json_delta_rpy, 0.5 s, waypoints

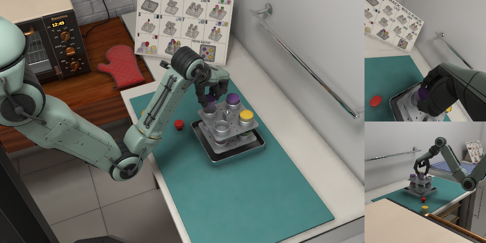R 546 270 990, -1 0 -100, 73 68 -1, 31, tips 19 31 149, 31 81 150, 8 80 150, -13 51 69. Camera 385 -657 1866, 5 69 -72, 99 -13 -6

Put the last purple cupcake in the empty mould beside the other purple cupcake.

{"arm": {"position": {"x": 0.2, "y": -0.8, "z": -8.8}, "rotation": {"roll": 0.1, "pitch": -0.1, "yaw": 0.0}, "grip": 0.13, "thumb": {"thumb_x": 1.0, "thumb_y": 9.0, "thumb_z": -2.0}, "index": {"index_x": -1.1, "index_y": -3.8, "index_z": -0.9}, "middle": {"middle_x": 0.1, "middle_y": -4.9, "middle_z": -1.0}, "ring": {"ring_x": -1.0, "ring_y": 0.3, "ring_z": -1.1}}}
